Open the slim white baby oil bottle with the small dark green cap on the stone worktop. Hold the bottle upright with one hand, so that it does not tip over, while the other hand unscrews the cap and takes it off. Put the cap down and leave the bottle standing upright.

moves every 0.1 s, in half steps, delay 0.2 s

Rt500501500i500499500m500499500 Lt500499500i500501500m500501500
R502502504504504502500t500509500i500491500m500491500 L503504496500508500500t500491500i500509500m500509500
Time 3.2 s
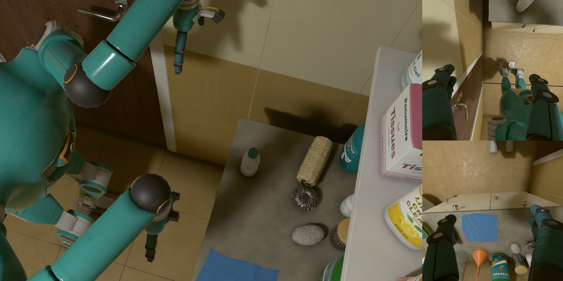C566 R479745308500600500530500595126t500425646i512574647m488574647e423699260 L493714412500600500470500405126t500575645i512426647m488426647e444691367

R507506507510510503500t500512500i500488500m500488500 L509510491500522500500t500488500i500512500m500512500
R516514512519518504500t500511500i500489500m500489500 L516518482500544500500t500489500i500511500m500511500
R524520517527526505500t500508499i500490499m500490499 L525526471500564500500t500491500i500511500m500511500
R529528523537534508500t500507500i500489500m500489500 L532532464500582500500t500493500i500511500m500511500e489498495
R534532528543540509500t500506500i500489500m500489500 L537538459500596500500t500494500i500511500m500511500e490496497
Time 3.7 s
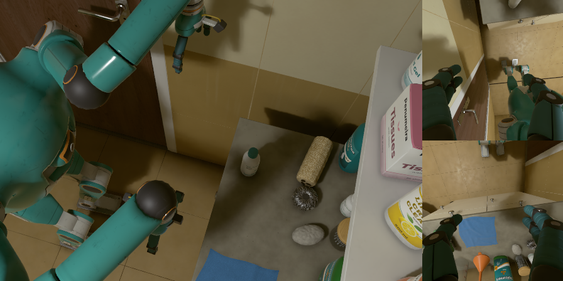C566 R482748311498599513542489590105t500438646i512560647m488560647e425703259 L497718408500600500443500418105t500562646i512439647m488439647e443692366

R536536530545542509500t500506500i500495500m500495500 L539540457498602500500t500494500i500511500m500511500e494500497
R536538532547544508500t500507500i500496500m500496500 L539542455498602500500t500494500i500511500m500511500e500502498
R536540534547544508500i500501500m500501500 L539542457498602498500t500493500i500504500m500504500e502502500
R536540534549544508500t500504501i500492500m500492500 L539542457498604498500t500492500i500505500m500504500e504504500
R536540534549542508500t500500499i500498500m500498500 L539540457500604500500t500491500m500503500e508504503
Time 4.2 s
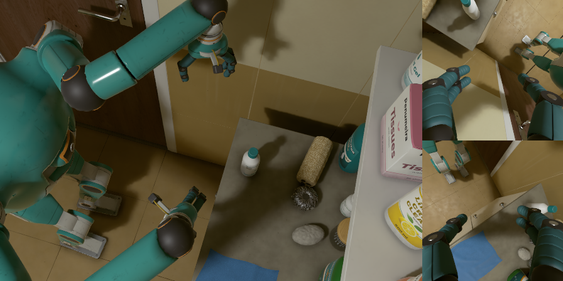C566 R491757320503585552574463556086t500448646i512550647m488550647e425714253 L507729397500600500400500496081t500553646i512455647m488455647e443692366

R534540534547542508500t500501500i500500499m500500499 L537540457500602500500t500499500i500503500e518518498
R537544536547544508500t500514499i500491500m500491500 L539542455498602500500t500489499i500512499m500512499e522526495
R537542536549544508500t500502500i500501500m500501500 L539542455498602498500t500498500i500501500m500501500
R537542538549542508500t500508500i500493500m500493500e494590483 L539542457498604498500t500497500e524528497
R537542538549542508500t500495500i500504500m500504500e495604489 L537542457500604500500e526528499
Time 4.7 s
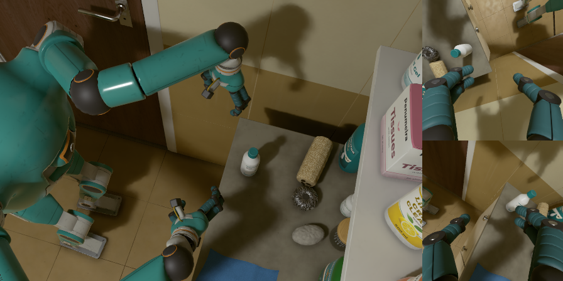C566 R502768330524556579590456503070t500456646i512544647m488544647e423729247 L518739385500600500439500580062t500542646i512463646m488462646e447696366

R539542538549544508500e496604498 L539542457500602500500e525520505
R539538542549544508500e499604508 L539540457498602498500e529528505
R537538544549542508500e504604520 L537542457498602500500
R539538544549542506500e508600531 L539542457498602500500
R541532541545540507500 L537538459498598498500
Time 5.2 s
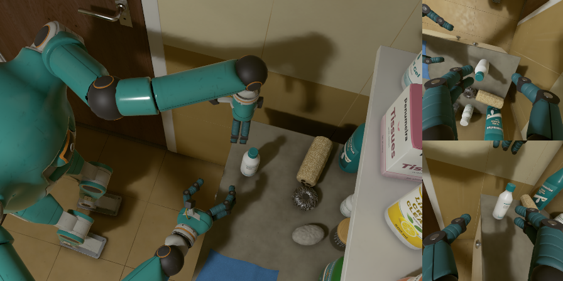C566 R513778342554522581584474452078t500452646i512547647m488547647e423757248 L528751373499600500530500595067t500543646i512458647m488458647e455704367

R537530536539534507500 L532538464498588498500
R530520531531526504500 L525528471498570500500
R523516523521518504500e508546535 L518518480500550500500
R514508514510512503500e509520521 L511510489500528498500
R505502505e503508508
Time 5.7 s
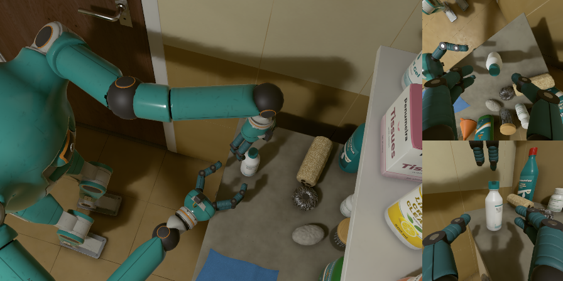C566 R522785350574501567567499426079t500451646i512547647m488547647e425778259 L537759364499600500586500551067t500543646i512458647m488458647e463710370

Re500502502 L500502498
L500500500500500500500
Rt500502500i500499500m500499500 Li500501500m500501500
R504502503t500506500i500495500m500495500 Lt500496500i500505500m500505500
R509504509
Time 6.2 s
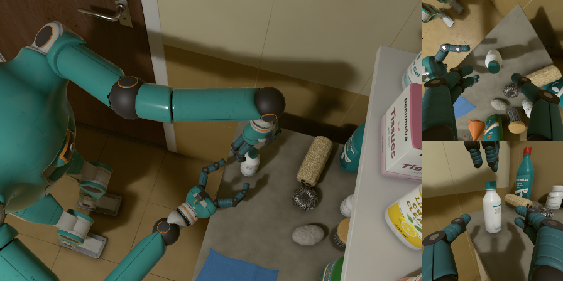C566 R523785351576501565565500424079t500452646i512547647m488547647e426779261 L537760364500600500589500547067t500543646i512458647m488458647e463710371

R522508519t500504500i500495500m500495500 L500502500t500495500i500505500m500505500
R536514528t500504500i500495500m500495500 L500508500t500495500i500505500m500505500
R544512535t500504500i500495500m500495500 L502518502t500495500i500505500m500505500
R545510539t500504500i500495500m500495500 L504526503t500495500i500505500m500505500
R538506532t500505500i500495500m500495500 L504530503t500494500i500505500m500505500
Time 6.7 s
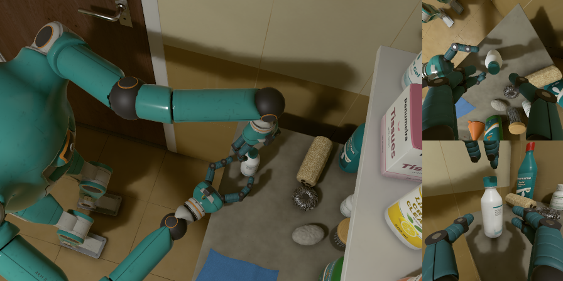C566 R530787357575500566566500425065t500459646i512540647m488540647e431782269 L537762364500600500588500547054t500536646i512465647m488465647e463711370

R525502523t500505500i500495500m500495500 L502532502t500494500i500506500m500505500
R513500510t500505500i500495500m500495500 L502528502t500494500i500506500m500506500
Rt500505500i500495500m500495500 L502520500t500494500i500506500m500506500e501518494
Rt500505500i500495500m500495500 L500510500t500494500i500506500m500506500e503516494
Rt500505500i500495500m500495500 Lt500494500i500506500m500506500
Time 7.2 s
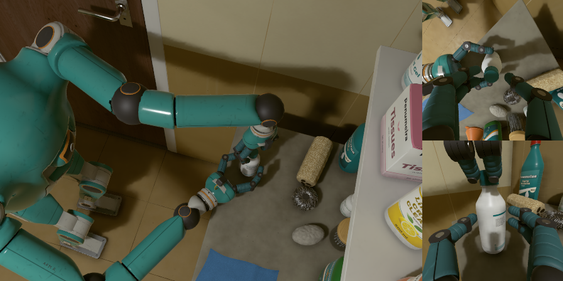C566 R536788362576501566566500424051t500465646i512534647m488534647e435783276 L538769365500600500588500547038t500528646i512473647m488473647e463715369

Rt500505500i500495500m500495500 Lt500494500i500506500m500506500
Rt500502500i500495500m500495500 Lt500494500i500506500m500506500
Ri500499500m500499500 Lt500494500i500506500m500506500
Rt500514496i500490498m500490498 Lt500494500i500506500m500506500
Rt500526491i500482495m500482495 Lt500499499i500501499m500506499
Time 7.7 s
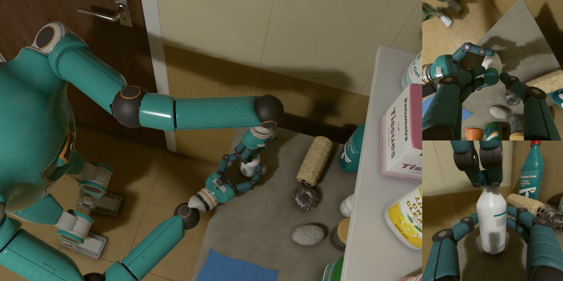C566 R536788362576501566566500424044t500468646i512529647m488529647e435783276 L538769365500600500588500547022t500520646i512481647m488481647e463716368

Rt500533487i500476492m500476492 Lt500491496i500507497m500506497
Rt500531487i500476492 Lt500480491i500515494m500514494
Rt500531487i500475491m500475491 Lt500472486i500521491m500520491
Rm500475492 Lt500478490i500517494m500516494
Lm500517493
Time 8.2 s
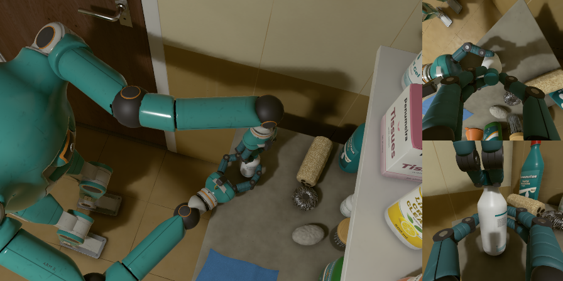C566 R536788362576501566566500424038t500472645i512528646m488528646e435783276 L538769364500600500588500547017t500517645i512483646m488483646e463716368

L500498500
hold
hold
R500500500 L500496500
hold
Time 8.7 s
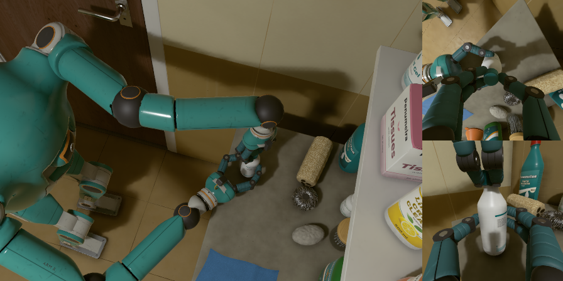C566 R536788362576501565565500424038t500472645i512528646m488528646e435783276 L538769364500600500588500547017t500517645i512483646m488482646e463716368

hold
L500498500500498500500
L500498500500486500500
L500498502500474500500
L500498500500460500500
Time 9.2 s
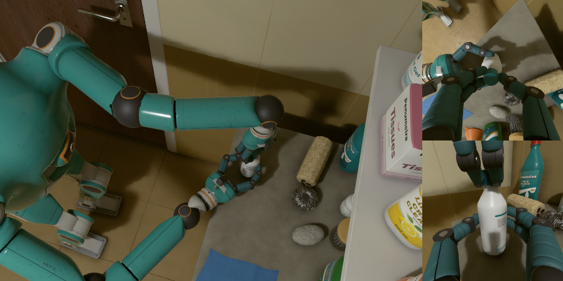C566 R536788362576501565565500424038t500472645i512528646m488528646e435783276 L538769364500600500586500550017t500517645i512483646m488482646e463716368

L498498500500450500500t500476488i500518492m500520492
L498498500500438500500t500473486i500520491m500523490
Rt500529488i500474491m500474491 L498496502502426500500t500471484i500522490m500525489e500496500
L498498502502414500500
L498496500500406500500
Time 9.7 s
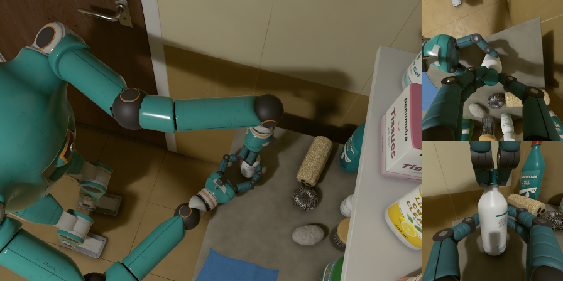C566 R536788362575501566566500425038t500473644i512528646m488528647e435783276 L538769365500600500552500585017t500517645i512483646m488482646e463717368

L498498500500396500500t500472485
L498498500502390500500e502502498
L498498500502388502500
L498496500502386500500
L498496498502386500500
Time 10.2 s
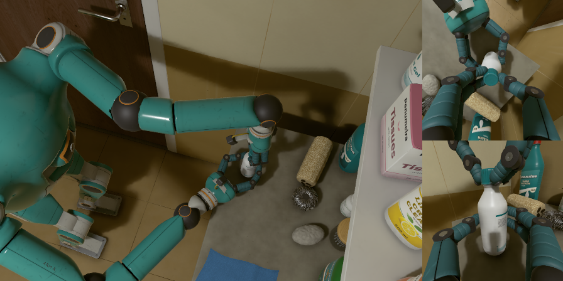C566 R536788362575501566566500425038t500473644i512528646m488528646e435783276 L537769365500600500460500592017t500516645i512483646m488482646e463718367

L498498498502386500500e500502498
L500498498502386500500
L500496498500386500500
R500502500502500500500 L500498498500386500500
L500498498502386500500e502502500
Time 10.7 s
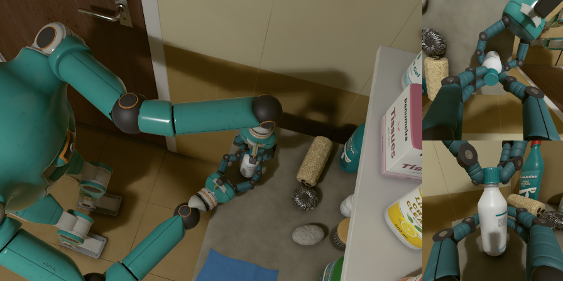C566 R536788362575501566566500425038t500473644i512528646m488528646e435783276 L537769364500600500401500510017t500516645i512483646m488482646e463720366

L500498498502386502500
R500500498 L500496498500386500500
L502498500502388500500e502502500
L502496500502388500500
L502496500500386500500
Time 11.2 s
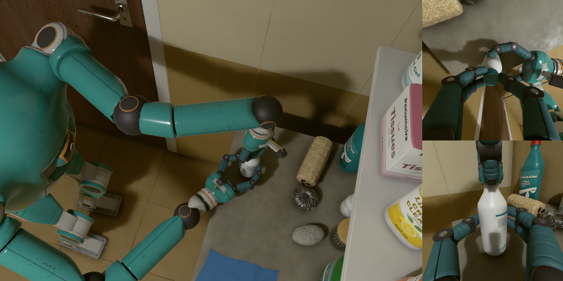C566 R536788362575500566566500425038t500473644i512528646m488528646e435784276 L537769364500600500441500419017t500517645i512483646m488482646e463722366

L502494500500386500500e502496502
L502496502502386502500
L502494502502386500500
L500496502502388500500
L500494502502388500500e498498500
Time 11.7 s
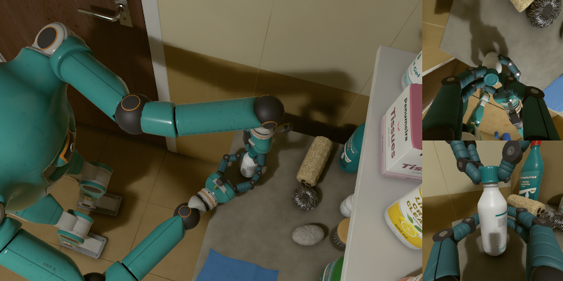C566 R536788362575500566566500425038t500473644i512528646m488528646e435783276 L538768364500600500541500409017t500517645i512484646m488483646e464722367

L500496502500400500500
L502500502500414500500
L500502500500436502500
Rt500528489 L500500500500456502500
L500500500500476500500
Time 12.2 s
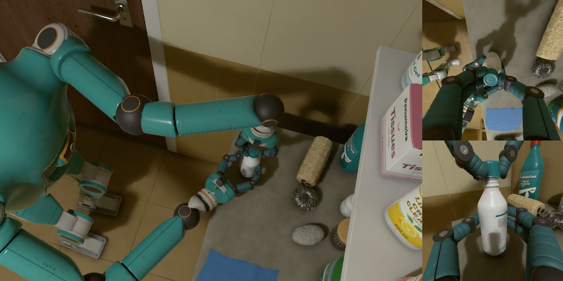C566 R536788362575500566566500425038t500473644i512528646m488528646e435784276 L538767364500600500595500470016t500516645i512483646m488482646e464723367

hold
hold
hold
hold
hold
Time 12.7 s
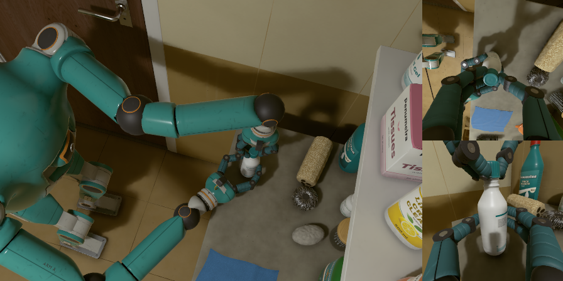C566 R536788362575500566566500425038t500473644i512528646m488528646e435784276 L538767364500600500598500481016t500516645i512483646m488482646e464723367

L500502500
hold
hold
hold
L500488500
L500476504
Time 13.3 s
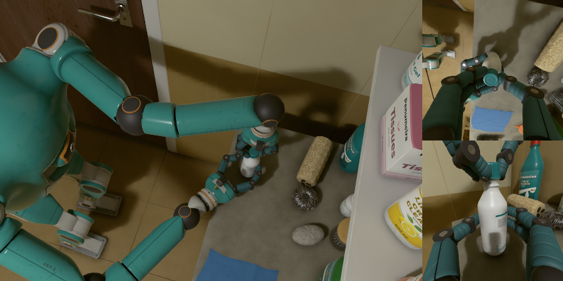C566 R536788362575500566566500425038t500473644i512528646m488528646e435784276 L538768364500600500598500480016t500516645i512483646m488482646e464723367

L503474524500504500500e503480508
L508484547500510500500e506482513
L509508561500520500500
L508536564500532500500
L507550558500536500500
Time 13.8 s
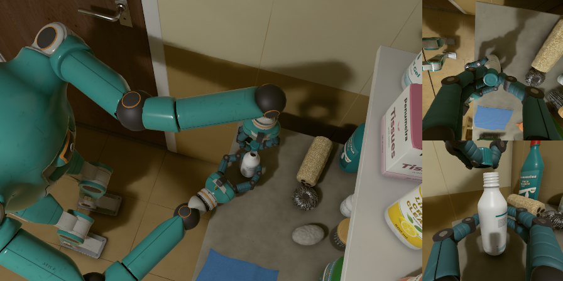C566 R536788362575500566566500425038t500473644i512528646m488528646e435784276 L539763371500600499597500475016t500516645i512483646m488482646e466720369

L506560548500536500500
L505568538500536500500
L502576532500536500500e504532498
L501582526500532498500e502530496
L501584522500526498500
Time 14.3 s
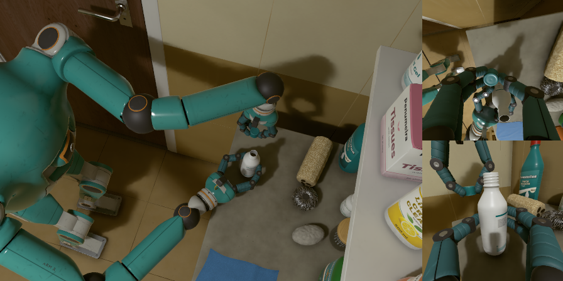C566 R536788362575500566566500425038t500473644i512528646m488528646e435784276 L540779384500600500584500445016t500516645i512483646m488482646e468728369

L500572514502518500500
L501554506
L500534500500504500500
L500520500
L500510500
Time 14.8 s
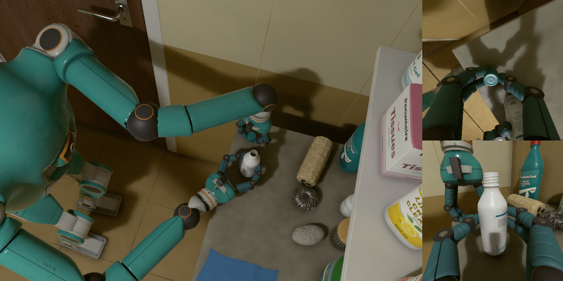C566 R536788362575500566566500425038t500473644i512528646m488528646e435784276 L541798388500600500573500431016t500516645i512483646m488482646e468737369

hold
hold
Rt500515496i500486496m500486496 L500504500t500485494i500512496m500513495
Rt500501500i500499500m500499500 L500502500t500501500i500501500m500501500
Rt500499500i500501500m500501500 Lt500502500i500499500m500499500
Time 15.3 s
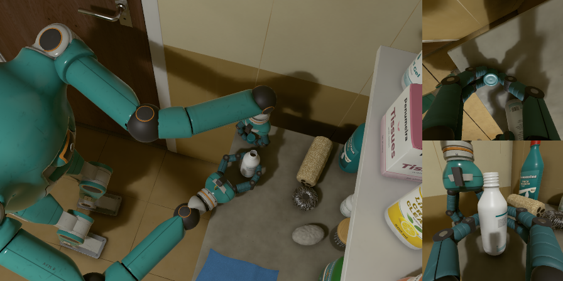C566 R536788362575500566566500425038t500473644i512528646m488528646e435784276 L541799388500600500572500431016t500516645i512483646m488482646e468737369

Rt500498500i500503500m500503500 L500500500t500502500i500497500m500497500
R498500498t500498500i500503500m500503500 L500496500t500503500i500496500m500496500
R495500495t500493500i500508500m500508500 L500490500t500508500i500492500m500492500
R486498488t500482500i500515500m500515500 L500480500t500517500i500483500m500483500
R478498481t500483500i500516500m500516500 L496468500m500486500
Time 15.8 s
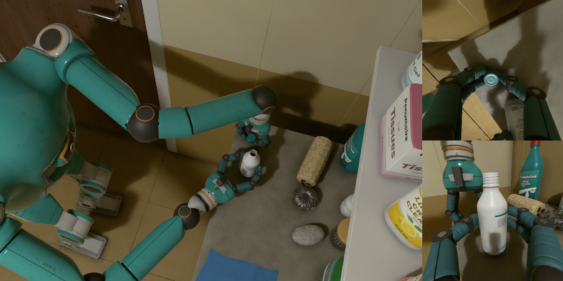C566 R536788362575500566566500425046t500469645i512532647m488531647e434784275 L541798388500600500572500431024t500521645i512480646m488479647e468737369

R461494464i500511500 L484446504
R446490452 L471430508i500496500e478460483
R439488447 L455428511e467454476
R439492449 L445438515
R455492461 L453456514500500500500
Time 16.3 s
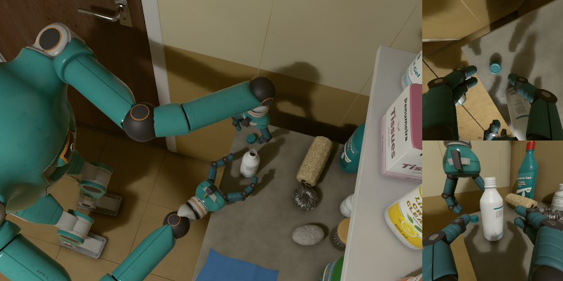C566 R526786353576500565565500424079t500451645i512547647m488548647e426781262 L536785389500600500572500431055t500537645i512464647m488464647e464728365

R473496477 L471474510
R489498489 L489488505
hold
hold
hold
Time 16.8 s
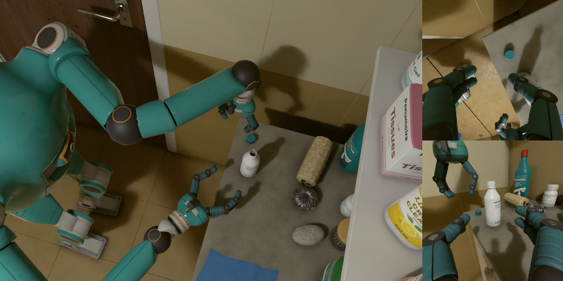C566 R517785346576500566566500424080t500451645i512547647m488548647e420779255 L527777392500600500572500431056t500537645i512464647m488464647e459725362

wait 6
L498500500
hold
hold
hold
hold
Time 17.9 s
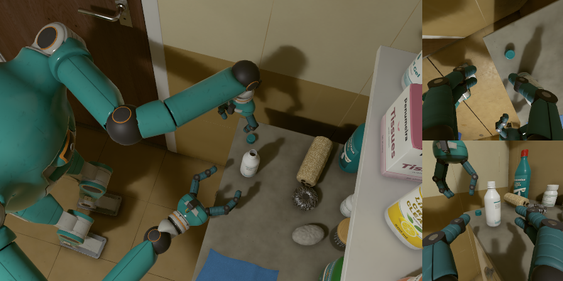C566 R517785346575500566566500425080t500451645i512547647m488548647e420780256 L527777392500600500572500431056t500537645i512464647m488464647e459725362

hold
hold
hold
hold
hold
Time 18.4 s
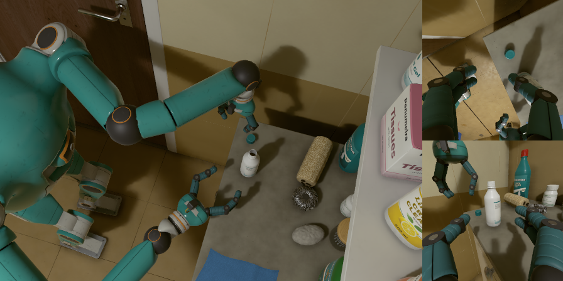C566 R517785346575500566566500425080t500451645i512547647m488548647e420780256 L527777392500600500572500431056t500537645i512464647m488464647e459725362

done
